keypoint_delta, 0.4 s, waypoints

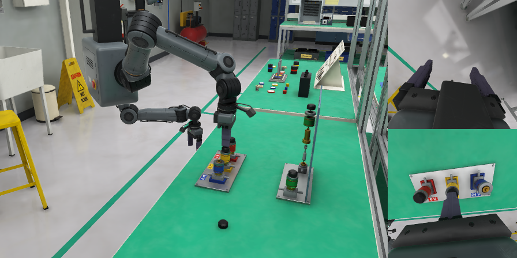R 119 551 1187, 0 100 0, -28 0 -96, 0. L 7 903 1883, 0 100 0, 46 0 -89, 94. Base. Camera 1468, 0 39 92, 100 0 0

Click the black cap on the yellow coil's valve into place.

R500507500501499504499499496
